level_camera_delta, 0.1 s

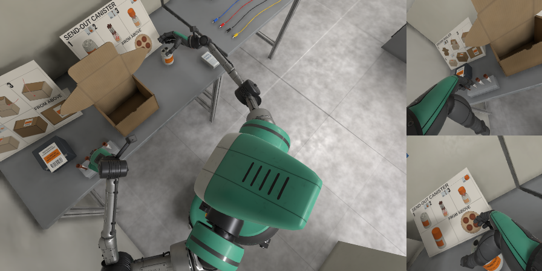R -185 878 793, -85 34 -41, -43 -1 90, 84, tips 15 -3 124, 21 97 125, 4 96 125, -12 97 122, -28 98 106. L -325 786 167, 0 100 0, 87 0 -49, 96, tips 15 12 123, 21 -106 124, 4 -106 125, -13 -107 122, -28 -104 102. Base. Camera 1846, 2 94 33, 100 -2 0

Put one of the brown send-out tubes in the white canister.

R507520505500500500499t500501500i500499500m500500500r500500500l500500500 L500500500
